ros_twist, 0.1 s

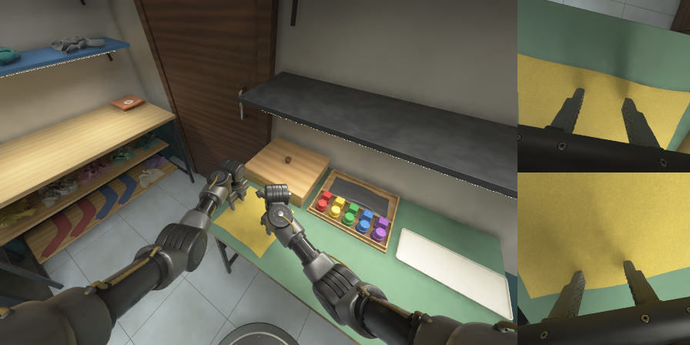R 517 -58 807, 1 -1 -100, 80 -60 2, 53. L 630 94 807, 1 -1 -100, 80 -60 1, 52. Base. Head 0 46. Camera 131 0 1515, 70 0 -72, 0 -100 0

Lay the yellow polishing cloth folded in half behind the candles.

right_twist: {linear: {x: 0.000, y: -0.002, z: -0.032}, angular: {x: 0.04, y: -0.01, z: 0.00}}
right_gripper: {position: 0.053}
left_twist: {linear: {x: -0.002, y: -0.002, z: -0.027}, angular: {x: 0.00, y: 0.00, z: 0.00}}
left_gripper: {position: 0.052}
cmd_vel: {linear: {x: 0.000, y: 0.000}, angular: {z: 0.00}}
head: {pan: 0.00, tilt: 0.00}
